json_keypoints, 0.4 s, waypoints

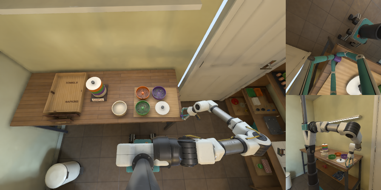R 325 -408 17, 1 17 -99, 3 98 17, 12, tips 0 -2 199, 17 10 199, -14 8 199. Base. Camera 33 -13 1166, 41 0 -91, -1 -100 -1
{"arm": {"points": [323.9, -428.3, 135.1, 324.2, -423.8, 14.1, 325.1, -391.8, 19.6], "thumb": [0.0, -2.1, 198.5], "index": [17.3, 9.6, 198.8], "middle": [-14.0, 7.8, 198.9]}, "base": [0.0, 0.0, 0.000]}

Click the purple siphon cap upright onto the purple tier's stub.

{"arm": {"points": [323.6, -427.4, 145.8, 324.3, -417.1, 25.8, 324.8, -397.2, 29.2], "thumb": [0.0, 5.2, 195.4], "index": [4.1, 3.0, 194.3], "middle": [-1.0, 1.5, 193.8]}}
